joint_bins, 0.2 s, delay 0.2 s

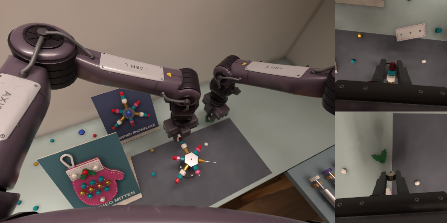R joints 87 28 -114 73 -64 4 17, 549 -183 874, 0 0 -100, -86 -51 0, 19. L joints 94 3 -114 90 -66 4 23, 425 -35 923, 0 0 -100, 44 -90 0, 23. Torso joints 807. Base. Head 2 54. Camera 131 1 1507, 58 2 -82, 3 -100 0

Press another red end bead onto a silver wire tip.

137 139 120 154 132 124 84 1 131 150 134 140 122 129 148 70 128 128 128 128 128 128
